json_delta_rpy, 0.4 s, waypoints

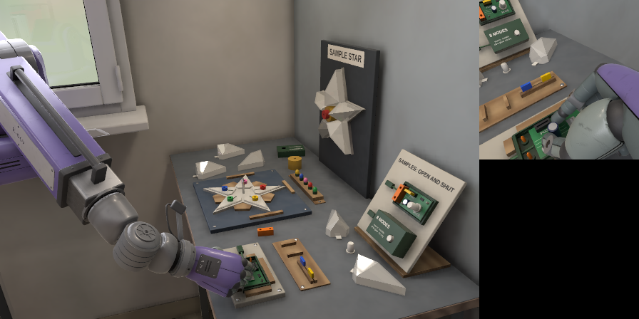R 404 -425 38, 66 39 -64, 50 -86 -1, 0, tips 15 34 122, 16 61 122, 7 33 70, -8 28 65, -17 31 56. Base. Camera 109 -1011 542, 42 82 -38, 88 -47 -6

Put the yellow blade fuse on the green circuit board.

{"arm": {"grip": 0.06, "thumb": {"thumb_x": 0.1, "thumb_y": -4.5, "thumb_z": 0.0}, "index": {"index_x": -1.0, "index_y": 4.7, "index_z": 1.0}, "middle": {"middle_x": -1.0, "middle_y": 1.9, "middle_z": 12.5}, "ring": {"ring_x": -1.0, "ring_y": 1.0, "ring_z": 6.0}, "little": {"little_x": -0.2, "little_y": -0.3, "little_z": 7.0}}, "base": {"forward": 0.0, "left": 0.1, "turn_left": 0.0}}
